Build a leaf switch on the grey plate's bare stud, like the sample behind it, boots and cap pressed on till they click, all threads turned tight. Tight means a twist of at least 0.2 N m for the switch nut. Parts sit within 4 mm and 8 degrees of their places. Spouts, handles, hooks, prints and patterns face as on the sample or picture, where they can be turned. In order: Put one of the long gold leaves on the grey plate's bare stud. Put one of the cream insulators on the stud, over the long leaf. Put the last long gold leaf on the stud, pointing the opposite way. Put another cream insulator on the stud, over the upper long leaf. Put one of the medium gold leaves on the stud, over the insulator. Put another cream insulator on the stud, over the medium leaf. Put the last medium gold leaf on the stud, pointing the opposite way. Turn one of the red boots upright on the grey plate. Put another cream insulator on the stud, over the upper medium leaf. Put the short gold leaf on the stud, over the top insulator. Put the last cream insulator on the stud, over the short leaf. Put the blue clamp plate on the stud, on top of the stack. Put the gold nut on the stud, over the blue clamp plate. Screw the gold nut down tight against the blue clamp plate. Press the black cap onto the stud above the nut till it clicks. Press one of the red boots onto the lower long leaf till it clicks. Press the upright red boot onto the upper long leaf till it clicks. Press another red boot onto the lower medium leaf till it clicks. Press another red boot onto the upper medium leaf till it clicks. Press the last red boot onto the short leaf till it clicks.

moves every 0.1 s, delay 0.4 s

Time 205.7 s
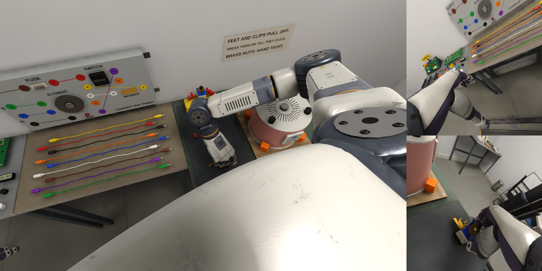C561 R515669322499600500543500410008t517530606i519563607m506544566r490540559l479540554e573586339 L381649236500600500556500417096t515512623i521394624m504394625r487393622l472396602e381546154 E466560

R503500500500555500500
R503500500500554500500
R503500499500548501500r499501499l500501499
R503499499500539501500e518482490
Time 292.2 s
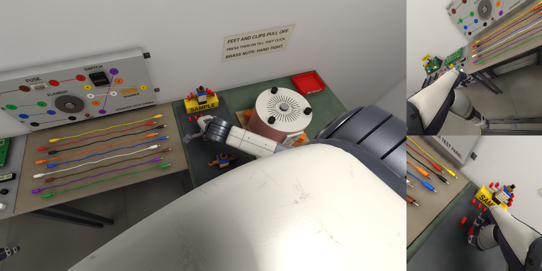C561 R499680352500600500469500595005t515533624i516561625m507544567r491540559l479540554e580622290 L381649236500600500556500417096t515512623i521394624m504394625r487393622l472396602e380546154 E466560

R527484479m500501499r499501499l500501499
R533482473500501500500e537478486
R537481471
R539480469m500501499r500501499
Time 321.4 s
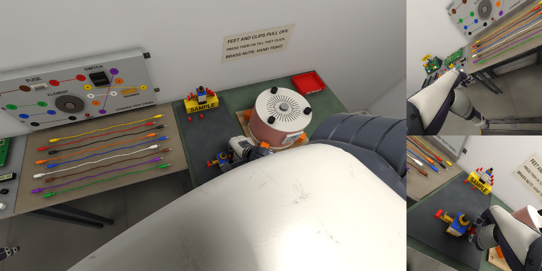C561 R526673326496600503472496596003t514536623i515563625m507545563r490543557l478542551e605605259 L381649236500600500556500417096t515512623i521394624m504394625r487393622l472396602e380546155 E466560

R503514502
R503514502
hold
R502510503
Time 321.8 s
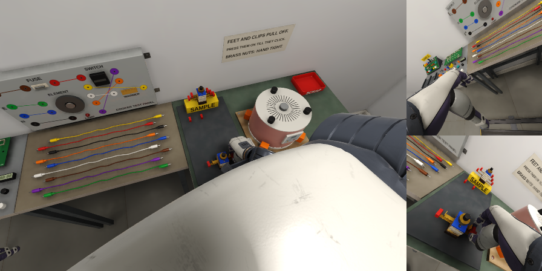C561 R527674326495600504472495596002t515537622i515564625m507545562r490543556l478542551e605606259 L381649236500600500556500417096t515512623i521394624m504394625r487393622l472396602e380546156 E466560

R501506504
R500503504
R500500504
R499499505
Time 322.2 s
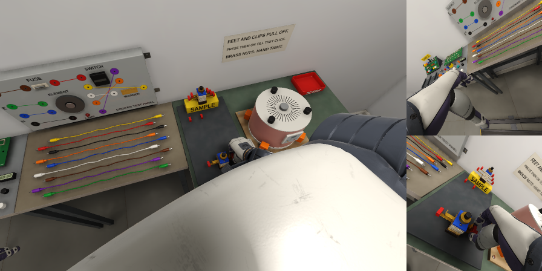C561 R527674326495600504472495596002t514538622i515565625m507545562r490543556l478542551e605606258 L381649236500600500556500417096t515512623i521394624m504394625r487393622l472396602e380546155 E466560

R499499504
R500499504
hold
hold
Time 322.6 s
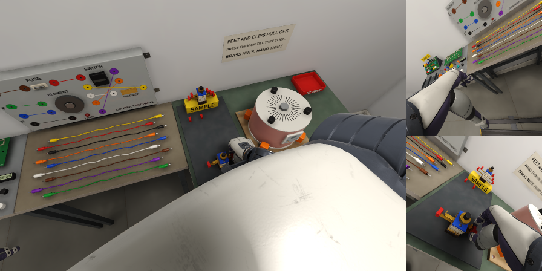C561 R526674325496600502472497596002t514538622i515565625m507545562r490543556l478542551e604606258 L381649236500600500556500417096t515512623i521394624m504394625r487393622l472396602e380546155 E466560

R500500501500500500500
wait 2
Rt509543471i513445463
R500500500
hold
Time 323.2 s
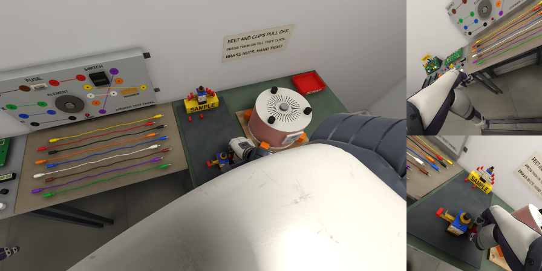C561 R527674324496600502472497596002t514539622i515566625m507545562r490543556l478542551e605605258 L381649236500600500556500417096t515512623i521394624m504394625r487393622l472396602e380546155 E466560

hold
hold
hold
R500500500
hold
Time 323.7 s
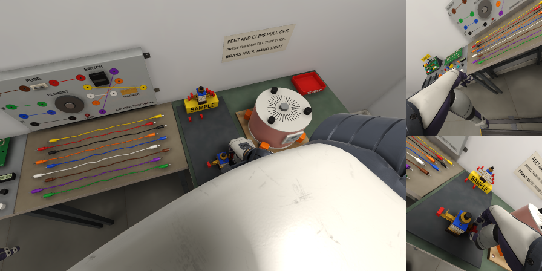C561 R527674324496600502472497596001t515540622i515567625m507545562r490543556l478542551e605605257 L381649236500600500556500417096t515512623i521394624m504394625r487393622l472396602e380546154 E466560

Rt508541472i513444462
hold
Rt504527486i507461483
Rt501505499i501493499
Rt500499500i500502500
Rt500498499i499505499
Rt500497499i499506500
Ri500504500
R500498502t500496500i501500500m500500501r500499501l500500501
R499491504t500493501i500496500m500499505r500498503l500498503
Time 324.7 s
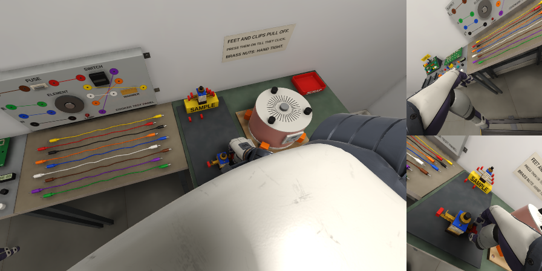C561 R527674324496600502472497596005t514537623i515568626m507545562r490543556l478542551e605605257 L381649236500600500556500417096t515512623i521394624m504394625r487393622l472396602e380546154 E466560

R499482506t501493502m500499506r500497504l501497504
R498473506t501494502i500497500m499500506r500499506l500499504
R493473513501500500500t501498501i501498500m499500507r500499507l500499506
R484488528t500499501i500498500m500500502r500500503l500500502
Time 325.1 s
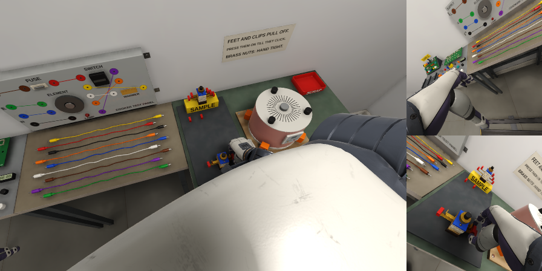C561 R527673324496600502472497596010t514533622i515572625m507545563r490542557l478542552e605605258 L381649236500600500556500417096t515512623i521394624m504394625r487393622l472396602e380546154 E466560

R476503542501500500500m500500502r500500502l500500502
R472509548502500499500m500500502r500500502l501500501e471528540
R472510547502501499500r500500502e469524538
R473510547503501500500m500500502
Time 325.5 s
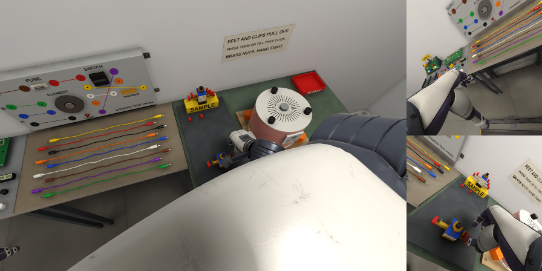C561 R523663332496600503472496596014t515527624i515568626m506544572r490540565l478539558e604607265 L381649236500600500556500417096t515512623i521394624m504394625r487393622l472396602e380546155 E466560

R473510546503500500500
R473510546503500500500
R474509545503500500500
R477508541
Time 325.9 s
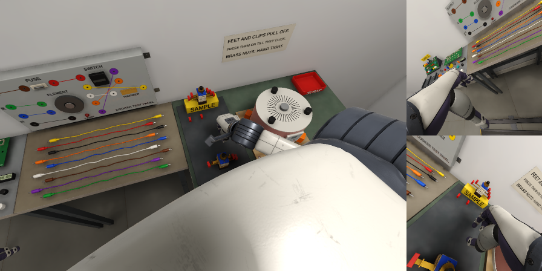C561 R513667349497600506473494596014t515526625i515568626m506543573r490540566l479539559e591618281 L381649235500600500556500417096t515512623i521394624m504394625r487393622l472396602e380546154 E466560

R481508533
R487508522501500500500
R493506513
R497503505
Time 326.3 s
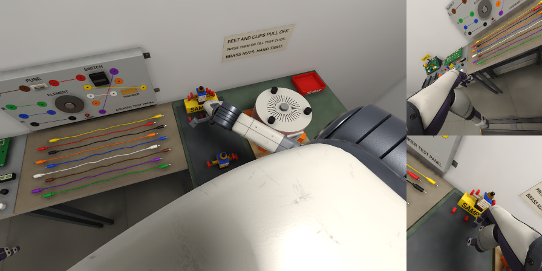C561 R501671369497600509472490596014t515526625i515567626m506543574r490540566l479539559e576623294 L381649235500600500556500417096t515512623i521394624m504394625r487393622l472396602e380546154 E466560

hold
hold
R501504498
R501509497500498501500
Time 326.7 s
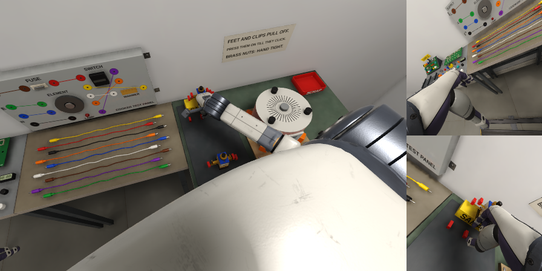C561 R497674378497599510472490596014t515526625i515567626m506543574r490540566l479539559e570624298 L381649236500600500556500417096t515512623i521394624m504394625r487393622l472396602e380546154 E466560

R500511498
R500510499
R500508500
R500506500
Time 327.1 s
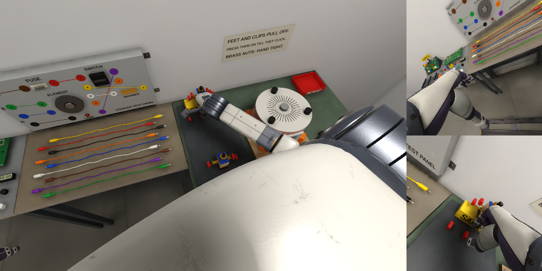C561 R496675378497599510472490595014t515526625i515567626m506543574r490540566l479539559e570624297 L381649236500600500556500417096t515512623i521394624m504394625r487393622l472396602e380546154 E466560

R500504500
R500503500
hold
hold
